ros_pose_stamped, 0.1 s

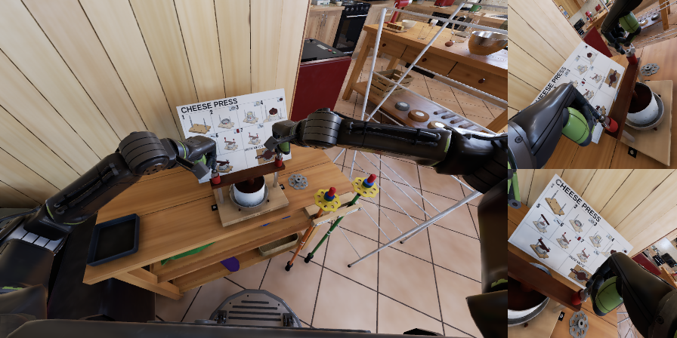R 534 -57 206, 19 6 -98, 90 38 20, 0, tips 21 44 80, 18 45 123, 6 43 75, -10 40 66, -22 39 59. L 460 139 202, 19 -9 -98, -89 39 -22, 0, tips 21 -44 81, 18 -44 123, 6 -44 75, -10 -40 66, -22 -39 60. Base. Head 2 49. Camera 101 5 604, 66 2 -75, 3 -100 0
right_pose: {position: {x: 0.5339, y: -0.0570, z: 0.2055}, orientation: {x: 0.552, y: 0.828, z: 0.081, w: 0.063}}
right_gripper: {position: 0.0000}
right_thumb: {thumb_x: 0.0214, thumb_y: 0.0436, thumb_z: 0.0804}
right_index: {index_x: 0.0177, index_y: 0.0451, index_z: 0.1233}
right_middle: {middle_x: 0.0062, middle_y: 0.0435, middle_z: 0.0748}
right_ring: {ring_x: -0.0099, ring_y: 0.0403, ring_z: 0.0662}
right_little: {little_x: -0.0218, little_y: 0.0391, little_z: 0.0595}
left_pose: {position: {x: 0.4600, y: 0.1394, z: 0.2017}, orientation: {x: -0.544, y: 0.832, z: -0.092, w: 0.057}}
left_gripper: {position: 0.0000}
left_thumb: {thumb_x: 0.0213, thumb_y: -0.0445, thumb_z: 0.0806}
left_index: {index_x: 0.0178, index_y: -0.0444, index_z: 0.1232}
left_middle: {middle_x: 0.0062, middle_y: -0.0438, middle_z: 0.0745}
left_ring: {ring_x: -0.0100, ring_y: -0.0403, ring_z: 0.0665}
left_little: {little_x: -0.0225, little_y: -0.0386, little_z: 0.0600}
base: {forward: 0.0000, left: 0.0000, turn_left: 0.000}
head: {pan: 0.034, tilt: 0.852}

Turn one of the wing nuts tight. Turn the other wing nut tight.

right_pose: {position: {x: 0.5321, y: -0.0751, z: 0.2053}, orientation: {x: 0.553, y: 0.827, z: 0.081, w: 0.063}}
right_thumb: {thumb_x: 0.0215, thumb_y: 0.0439, thumb_z: 0.0806}
right_index: {index_x: 0.0168, index_y: 0.0493, index_z: 0.1251}
right_middle: {middle_x: 0.0061, middle_y: 0.0435, middle_z: 0.0747}
right_ring: {ring_x: -0.0097, ring_y: 0.0404, ring_z: 0.0670}
right_little: {little_x: -0.0220, little_y: 0.0386, little_z: 0.0595}
left_pose: {position: {x: 0.4548, y: 0.1228, z: 0.2013}, orientation: {x: -0.543, y: 0.832, z: -0.092, w: 0.058}}
left_gripper: {position: 0.0001}
left_thumb: {thumb_x: 0.0215, thumb_y: -0.0445, thumb_z: 0.0810}
left_index: {index_x: 0.0168, index_y: -0.0475, index_z: 0.1243}
left_middle: {middle_x: 0.0062, middle_y: -0.0437, middle_z: 0.0745}
left_ring: {ring_x: -0.0101, ring_y: -0.0403, ring_z: 0.0665}
left_little: {little_x: -0.0225, little_y: -0.0389, little_z: 0.0607}
base: {forward: 0.0001, left: 0.0000, turn_left: 0.000}
head: {pan: 0.031, tilt: 0.851}
